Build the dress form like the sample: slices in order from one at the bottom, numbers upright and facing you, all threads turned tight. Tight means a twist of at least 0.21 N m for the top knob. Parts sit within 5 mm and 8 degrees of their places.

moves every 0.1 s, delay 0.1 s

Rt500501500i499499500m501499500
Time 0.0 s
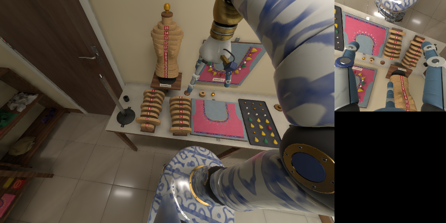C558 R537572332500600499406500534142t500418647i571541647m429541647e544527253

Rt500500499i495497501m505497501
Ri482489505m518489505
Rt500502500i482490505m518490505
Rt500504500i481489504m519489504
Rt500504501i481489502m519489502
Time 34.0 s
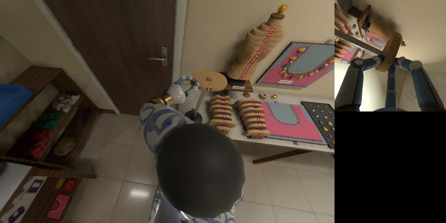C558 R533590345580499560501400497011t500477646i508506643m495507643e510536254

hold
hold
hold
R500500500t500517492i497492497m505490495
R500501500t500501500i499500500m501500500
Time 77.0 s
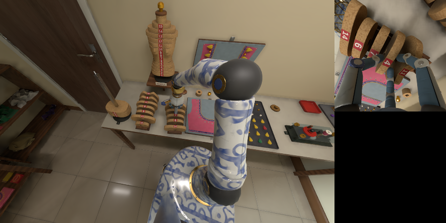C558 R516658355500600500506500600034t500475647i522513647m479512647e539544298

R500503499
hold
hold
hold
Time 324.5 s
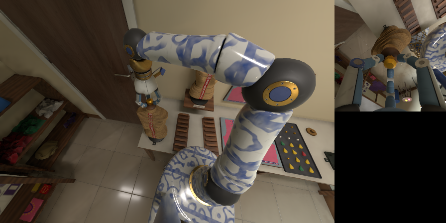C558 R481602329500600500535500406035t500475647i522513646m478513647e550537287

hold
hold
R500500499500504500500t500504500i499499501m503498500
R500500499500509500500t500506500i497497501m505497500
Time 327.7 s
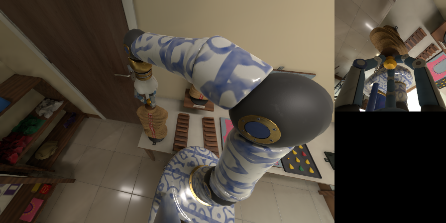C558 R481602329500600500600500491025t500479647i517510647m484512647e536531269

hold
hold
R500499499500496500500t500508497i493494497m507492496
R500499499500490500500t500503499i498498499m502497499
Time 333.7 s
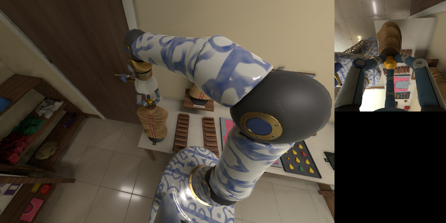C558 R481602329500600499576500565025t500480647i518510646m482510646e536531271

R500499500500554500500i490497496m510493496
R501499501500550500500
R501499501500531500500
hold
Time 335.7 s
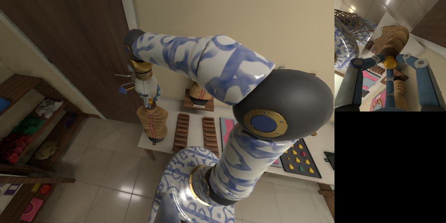C558 R481602329500600500494500600033t500475647i521512646m478512647e538531272

R500500500500447500500
R500500500500446500500
R500500500500446499500
R500500500500446499500
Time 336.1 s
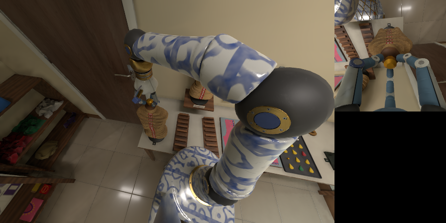C558 R481602329500600500423500564034t500474647i521512646m478512647e539531273

R500499500500446500500e507502507
R500499500500447500500
R501500500500447500500
R500500499500446500500
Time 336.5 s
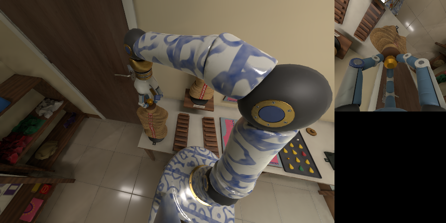C558 R481602329500600500401500488034t500474647i521512646m478512647e542532276

R500500500500446500500
R500500500500447500500
R500500500500446500500
R500500499500446500500
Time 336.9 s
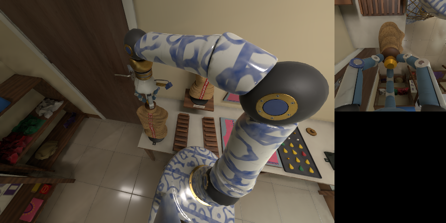C558 R481602329500600500441500419034t500474647i521512646m478512647e544533279

R500500500500447500500
R500500500500446500500e512508517
R500500500500450500500
R500500500500470500500
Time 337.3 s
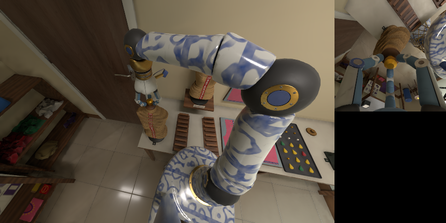C558 R481602329500600500519500402034t500474647i521512646m478512647e549536285

R500500500500490500500
hold
R500500500500500500500
Rt500504500i499499501m504498500
R500499499500503500500t500506500i497498501m506497500
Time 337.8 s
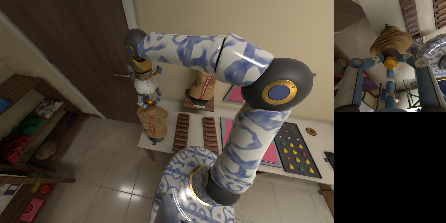C558 R481602329500600500545500411034t500474647i521512646m478512647e550537288

R500499498500509500500i496498500m506497499
R500500499500527500500t500506500i495497500m506497500
R500500500500545500500t500502499i498499499m503499499
R501500500500552500500t500506497i494497497m506496497
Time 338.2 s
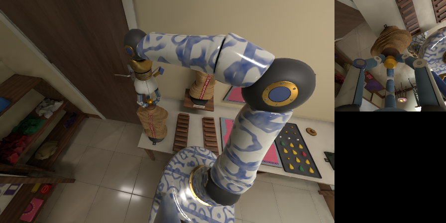C558 R481602329500600500526500404027t500478648i519511647m482510647e549536285

R501500499500553500500t500509496i490495495m510493495
R501500500500554500500t500511495i488494494m512492493
R501499500500554500500i489494495
R501499499500554500500
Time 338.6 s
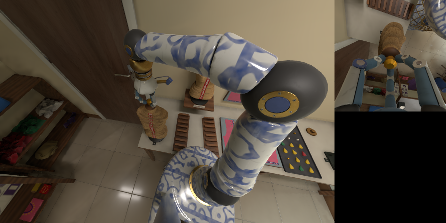C558 R481602329500600500449500414025t500479647i518510646m483510647e545533279

R501499499500554500500
R500499499500553500500
R500499499500553500500
R500499499500554500500
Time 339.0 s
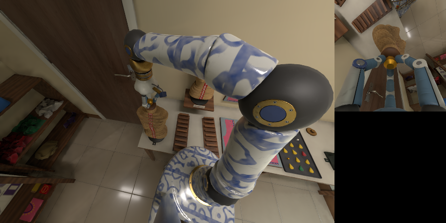C558 R481602329500600500402500479025t500480647i518511646m483510647e542532275

R500499499500554500500
R500499499500554500500
R500499499499554500500
R500499499500553500500
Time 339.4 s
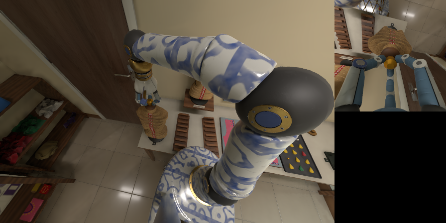C558 R481603329500600500424500565025t500480647i518511646m483510647e539531273

R500499499500553500500
R500499499500554501500
R500499500500554500500
R500499499500554500500
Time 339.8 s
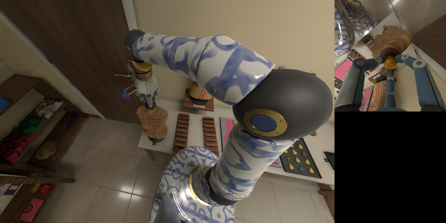C558 R481603329500600500485500599025t500480647i518511646m483510647e538531272

R500499500500554500500m511491494
R500499500500554500500
R499499500500553500500
R500499500500553500500
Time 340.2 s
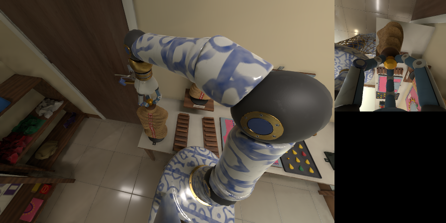C558 R481603329500600500562500578025t500480647i518511646m483510647e537531271

R500499500500554500500
R500499500500554500500
R500499500501551500500
R500499500501531500500
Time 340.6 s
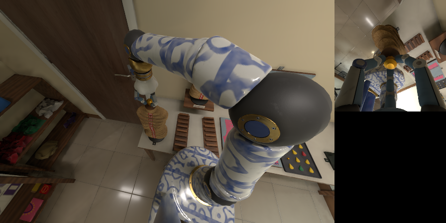C558 R481603329500600499600500508025t500480647i518511646m483510647e536531270

R500499500500511500500
hold
hold
R500499500500497500500t500507497i492494496m508493496
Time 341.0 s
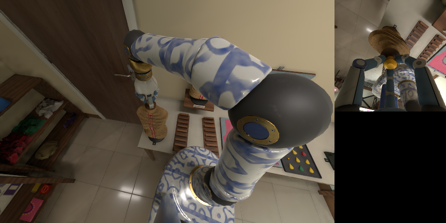C558 R481603329500600500598500480025t500480647i518511646m483510647e535531269

R500499500500491500500t500502499i497498499m503498499
R500499500500473500500t500499500i501500500m500501500
R500499500500455500500t500499500i502500500m499501500
R500499500500448500500t500498500i502500500m499501500
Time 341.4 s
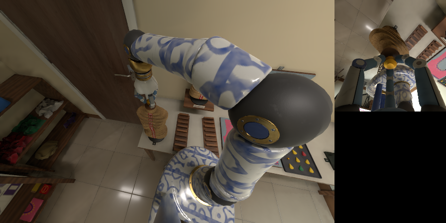C558 R481603329500600500600500500027t500479647i518512647m481510647e535531270

R500500500500446500500t500498500i502501500m499501500
R500500500500446500500t500497500i503501500m498502500
R501500500500447500500i502501500e505500505
R501500500500446500500i501500500m498502500
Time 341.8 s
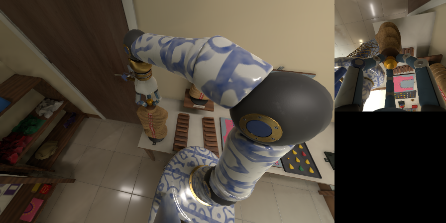C558 R481602329500600500569500572031t500476647i521512647m480511647e536531270

R501500500500446500500m499501499
R499500500500446500500
R500500500500447500500
R501499500500447500500
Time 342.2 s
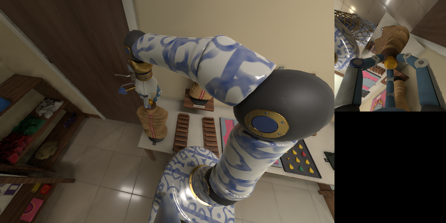C558 R481603329500600500494500600034t500475647i522513647m478512647e538531272

R500499500500446500500
R500500500500446499500
R500500500500446499500
R500500500500446500500
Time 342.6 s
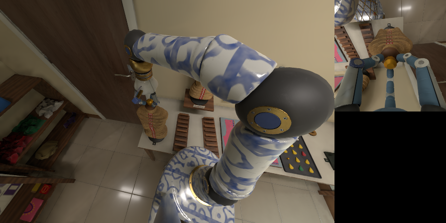C558 R481603329500600500424500564034t500475647i522512647m478512646e540531273

R500500500500446500500
R500500500500447500500
R500500500500446500500
R500500500500446500500e507503509
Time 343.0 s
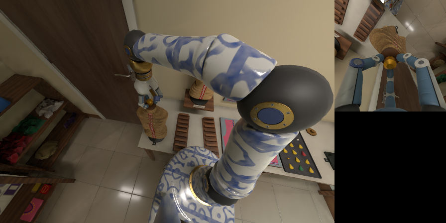C558 R481603329500600500401500489034t500475647i522512647m478512646e541532275

R500500499500446500500
R500499500500447500500
R500499500500447500500
R500500500500446500500
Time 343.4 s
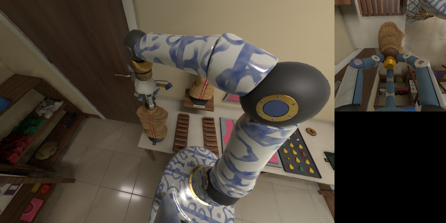C558 R481602329500600500449500414034t500475647i522512647m478512646e545533280

R500500500500446500500
R500500500500446500500e511507515
R500500500500450500500
R501500500500469500500
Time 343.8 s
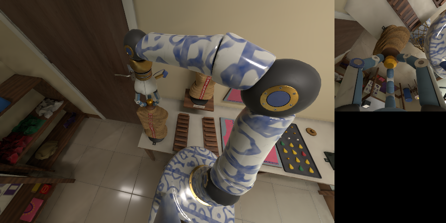C558 R481602329500600500518500402034t500475647i522512647m478513646e548535284

R500500499
R499500499500499500500
hold
Rt500503500i497499500m502499500
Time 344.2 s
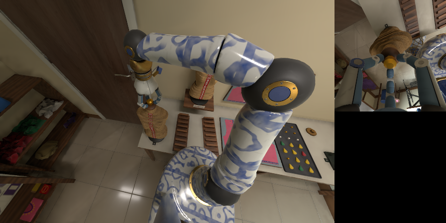C558 R481603329500600500544500410034t500475647i522512647m478512646e550537287

R501500500500503500500t500506500i495497500m504498500
R501500500500509500500
R500500500500527500500t500506500i495497500m504498500
R500500500500544500500t500500499i499500499m504498500
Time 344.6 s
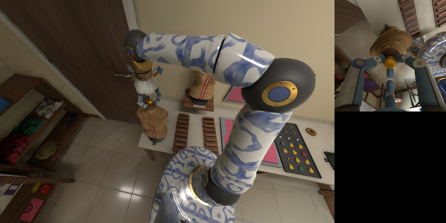C558 R481603329500600500539499408028t500478647i519511647m481511647e549536286

R500499499500552500500t500504498i495498498m503498499
R500499499500554500500t500507497i491496496m506496497
R500500500500554500500t500511495i487494494m509493494
R500500500500554500500m509493494
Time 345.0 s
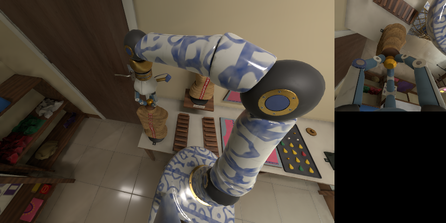C558 R481603329500600500467500406026t500479647i519510647m483511647e545534280

R500499500500554500500m509493495
R500499500500554500500t500510496
R500499500500554500500i489493495
R500499500500554500500
